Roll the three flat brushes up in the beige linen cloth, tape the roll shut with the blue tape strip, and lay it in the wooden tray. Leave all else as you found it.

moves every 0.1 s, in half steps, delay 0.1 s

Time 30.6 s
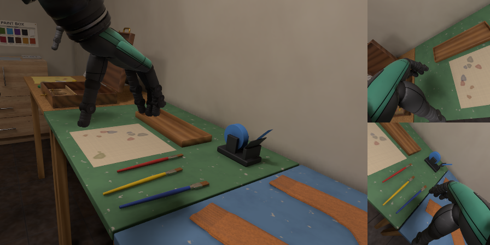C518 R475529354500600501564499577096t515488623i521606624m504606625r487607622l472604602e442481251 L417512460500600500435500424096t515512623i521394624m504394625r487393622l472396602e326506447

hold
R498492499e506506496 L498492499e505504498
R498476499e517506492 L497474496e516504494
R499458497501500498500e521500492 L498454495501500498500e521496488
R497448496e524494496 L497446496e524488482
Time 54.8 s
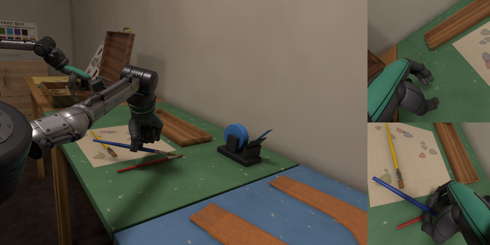C518 R474572412492599488521514597002t517534606i519557608m507544564r490542558l478541552e448532316 L408563497512599490418504443034t515478624i524429625m506429625r490460566l479461560e296516493

R437498579491554500500
R437500577491554500500
R439502578491554500500e492520602
R441514578491554500500e484516605
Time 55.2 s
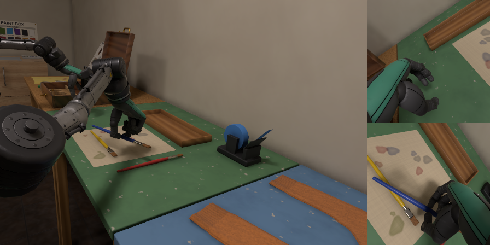C518 R460572429485598485557521580002t517534606i519557608m507544564r490542558l478541552e447539334 L408563497512599490418504443034t515478624i524429625m506429625r490460566l479461560e296516493

R448522573493552501500
R471516544496532500500
R490506513
hold
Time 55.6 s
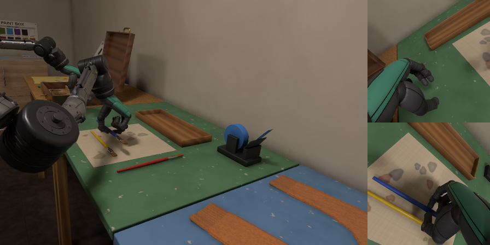C518 R449575443479597485580526554002t517534606i519557608m507544564r490542558l478541552e443542353 L408563498512599490418504443034t515478624i524429625m506429625r490460566l479461560e296516493

R501500498
R500502500
R501516503
R501530503
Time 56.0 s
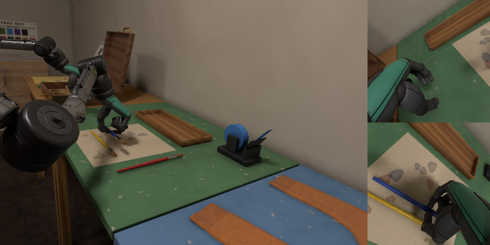C518 R449575443479597485580526554002t517534606i519557608m507544564r490542558l478541552e443542353 L408563497512599490418504443034t515478624i524429625m506429625r490460566l479461560e296516493

R502530501
R500522500
R500512500
hold
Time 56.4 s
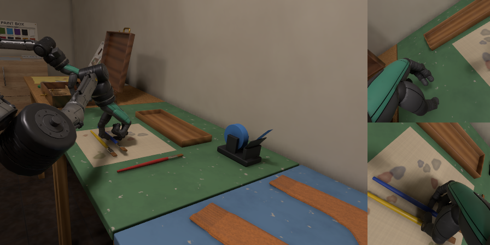C518 R449581444479597485580526554002t517534606i519557608m507544564r490542558l478541552e442544353 L408563497512599490418504443034t515478624i524429625m506429625r490460566l479461560e296515493

hold
Rt501502499i500497498
Rt500501500i500499500
Rt500499500i500501500
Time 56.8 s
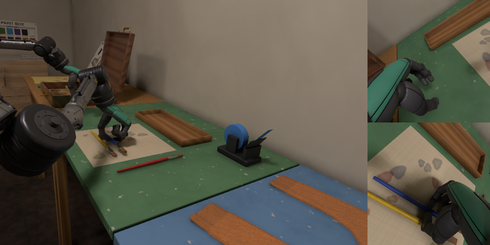C518 R449582444479597485580526554002t518534606i519557608m507544564r490542558l478541552e442544353 L408563497512599490418504443034t515478624i524429625m506429625r490460566l479461560e296515493

Rt500499500
Rt500498500i500502500
Rt500497500i500503500
Rt500494500i500507500m500500502r500500501l500500501
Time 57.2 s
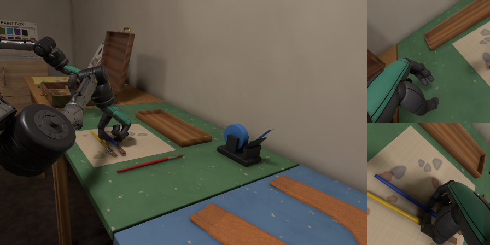C518 R449582444479597485580526554005t517532606i519560608m507544564r490542558l478541552e442544353 L408563497512599490418504443034t515478624i524429625m506429625r490460566l479461560e296515493

Rt500496500i499506500m500499505r500499504l500500503
Rm500499507r500499504
Rm500500506r500500504l501498505
R500498500m500500505r500501503
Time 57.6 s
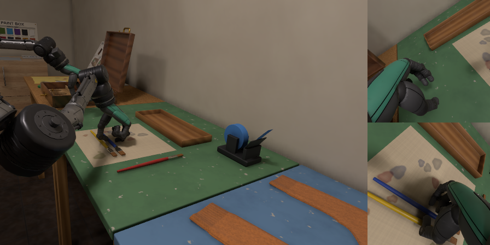C518 R449582444479597485580526554012t517528606i518566608m507543570r490541562l478541555e442544353 L408563497512599490418504443034t515478624i524429625m506429625r490460566l479461560e296516493

Rr500500502
R500496500r500500502l500500502
R500494500
R501488498r500500501
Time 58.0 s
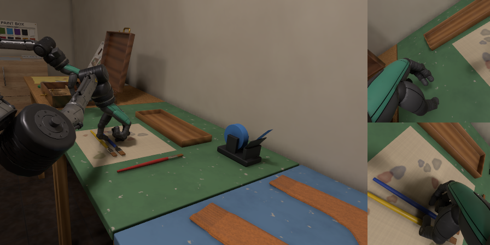C518 R449581444479597485580526554012t517528606i518566608m507543574r490541565l478539559e442544353 L408563497512599490418504443034t515478624i524429625m506429625r490460566l479461560e296516493

R504466497500498500500r500499501
R510444493502490501500
R520444485504470500500
R533460476507452499500
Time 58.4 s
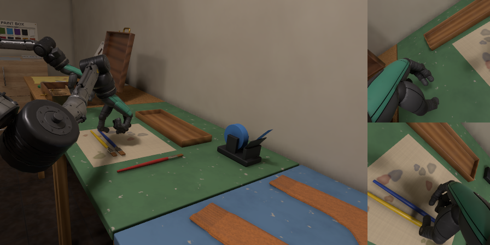C518 R451573443480597485576525560012t518528606i518566608m507543574r490540566l478539560e444542353 L408563498512599490418504443034t515478624i524429625m506429625r490460566l479461560e296516493

R543476469509442500500
R548488467511440501500
R549496466511440501500
R550500464511440501500
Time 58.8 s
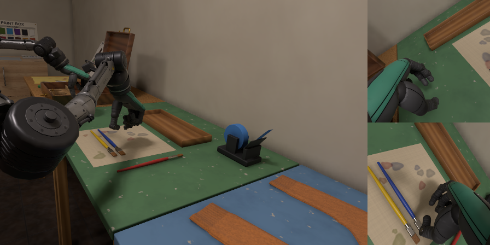C518 R460568436487598485544519588012t517528606i518566608m507543574r490540566l478539560e448538341 L408563497512599490418504443034t515478624i524429625m506429625r490460566l479461560e296515493

R550500464512440499500
R552502465512442499500
R553502463510442498500
R553500463510440498500
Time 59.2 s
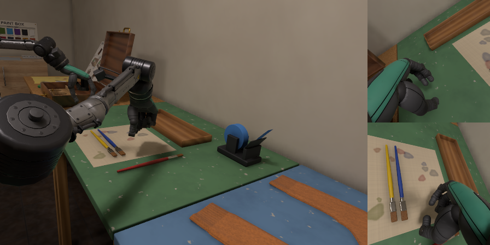C518 R472569429494599490502510599012t517528606i518566608m507543574r490540566l478539560e450535332 L408563497512599490418504443034t515478624i524429625m506429625r490460566l479461560e296515493

R550500464509440500500
R550502464509440500500
R552502465510440498500
R549500466510444498500
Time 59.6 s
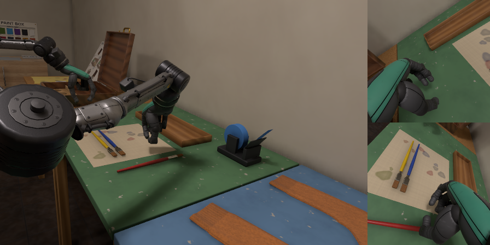C518 R483569421499600496458503591012t517528606i518566608m507543574r490540566l478539560e452532332 L408563497512599490418504443034t515478624i524429625m506429625r490460566l479461560e296515493

R530498479507464499500
hold
hold
R498500499
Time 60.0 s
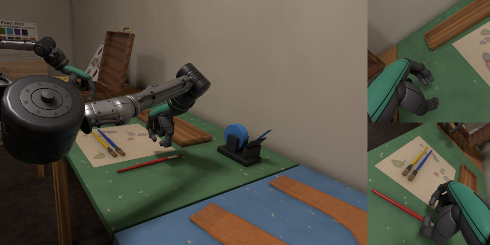C518 R489569418500600501440499580012t517528606i518566608m507543574r490540566l478539560e454529337 L408563497512599490418504443034t515478624i524429625m506429625r490460566l479461560e296516493

R498506499
R497532496
R493556497
R492556498500498500500
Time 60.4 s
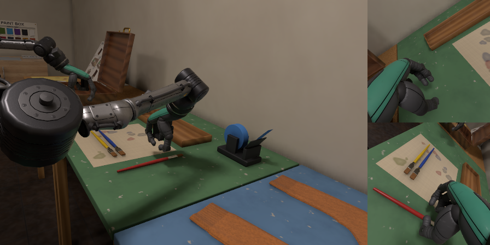C518 R488573417500600500440500580012t517528606i518566608m507543574r490540566l478539560e453530336 L408563497512599490418504443034t515478624i524429625m506429625r490460566l479461560e296515493

R496542498
R498534499
R498530499
R500516500
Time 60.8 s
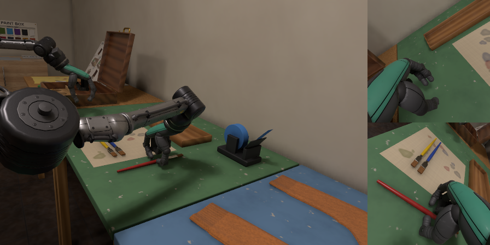C518 R487583417500600500439500579012t517528606i518566608m507543574r490540566l478539560e451533337 L408563497512599490418504443034t515478624i524429625m506429625r490460566l479461560e296516493

hold
Ri499501501
hold
Rt500503500i500498501
Rt500505500i500496501
hold
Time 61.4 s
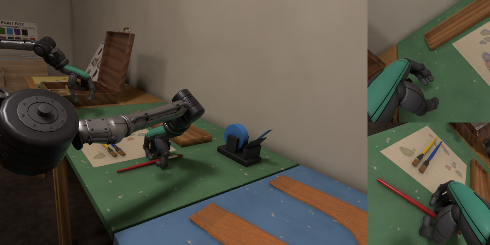C518 R487584417500600501439499580011t517528606i518565607m507543574r490540566l478539560e451534337 L408563497512599490418504443034t515478624i524429625m506429625r490460566l479461560e296516493

Rt500503500i500496500
Rt500502500i501495500
hold
Rt500502500i500496501
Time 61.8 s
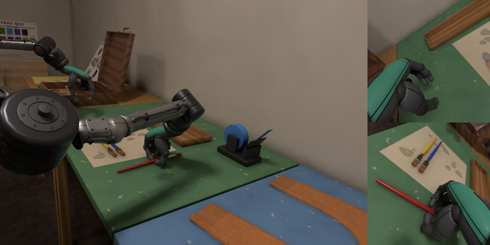C518 R487584417500600501439499580004t517533606i518560607m507543574r490540566l478539560e451534337 L408563497512599490418504443034t515478624i524429625m506429625r490460566l479461560e296516493

Rt500499500i500501501
Rt500501499i500499500m500500499r500500499l501500499
Rt500502498i500498499m500500497r500500497l501500497
R501504498
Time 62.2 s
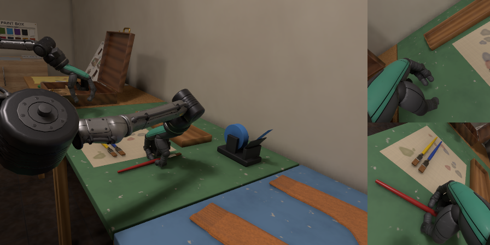C518 R487584417500600501439499580003t517534606i518559607m507543573r490540565l479539559e451534337 L408563497512599490418504443034t515478624i524429625m506429625r490460566l479461560e296516493

Rt501503499i501496499m500500497r500500497l501500497
Rm500500497r500500497
Rm500500497l500500498
Rt500503499m500500497r500500497l500500498
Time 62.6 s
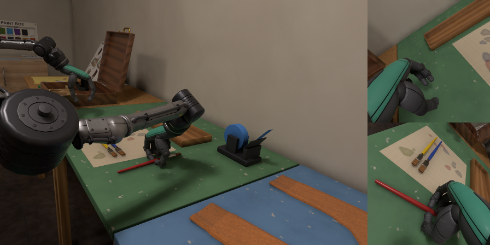C518 R487584417500600501439499580002t518534606i519558607m507544569r490540561l479539556e451534337 L408563497512599490418504443034t515478624i524429625m506429625r490460566l479461560e296516493

R502500496m500500497l500501498
R502490496r500501498
R500476500498504499500m500501498l500501499
R491454509497516501500e507488481
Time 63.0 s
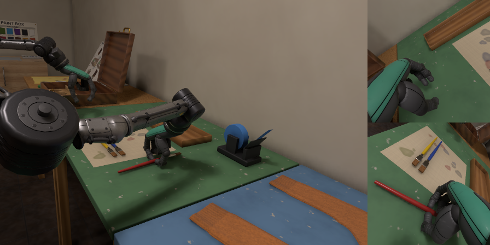C518 R487583417500600500440500580002t518534606i519558607m507544566r490540559l479540553e451534337 L408563497512599490418504443034t515478624i524429625m506429625r490460566l479461560e296516493

R479442517496532500500t500504499i500496499r500501499l500501499
R468452527491548500500
R459470536490560502500
R454486542490564502500
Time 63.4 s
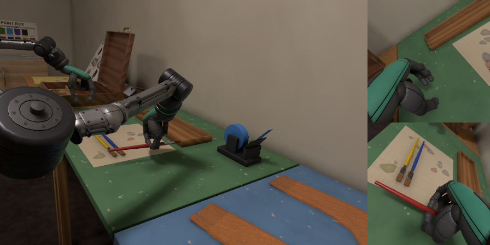C518 R482572421499600495464504593002t517534606i518557608m507545565r490541558l478541552e452532332 L408563497512599490418504443034t515478624i524429625m506429625r490460566l479461560e296516493

R451496543488564501500
R448500544488566501500
R448500544490566502500
R449498542490564502500
